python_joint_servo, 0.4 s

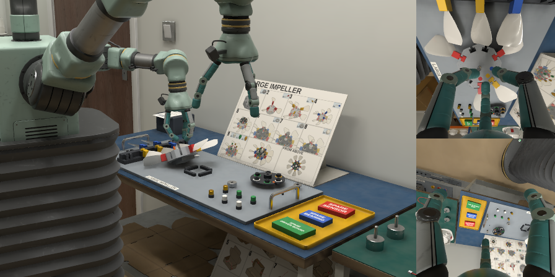R joints -17 132 25 111 -79 94 95, 389 -348 342, 0 0 -100, 0 100 0, 142, tips 0 -82 147, 71 41 147, -71 41 147. L joints 85 46 -89 97 -122 98 68, 525 235 106, 4 -11 -99, 69 73 -5, 26, tips 0 22 147, 15 -13 146, -19 -11 146. Torso joints 356. Base. Camera -177 -1342 584, 43 86 -27, 89 -45 0
right.servo_j([-0.289, 2.312, 0.431, 1.941, -1.379, 1.632, 1.654])
right.gripper.move(0.142)
right.move_thumb(0.000, -0.082, 0.147)
right.move_index(0.071, 0.041, 0.147)
right.move_middle(-0.071, 0.041, 0.147)
left.servo_j([1.480, 0.804, -1.551, 1.695, -2.122, 1.704, 1.185])
left.gripper.move(0.026)
left.move_thumb(0.000, 0.022, 0.147)
left.move_index(0.015, -0.013, 0.146)
left.move_middle(-0.019, -0.011, 0.146)
torso.move(0.356)
base.move(0.000, 0.000, 0.000)

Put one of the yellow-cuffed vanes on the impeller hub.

right.servo_j([-0.291, 2.313, 0.432, 1.939, -1.379, 1.632, 1.653])
left.servo_j([1.496, 0.979, -1.648, 1.750, -2.120, 1.697, 0.815])
left.gripper.move(0.028)
left.move_index(0.019, -0.011, 0.147)
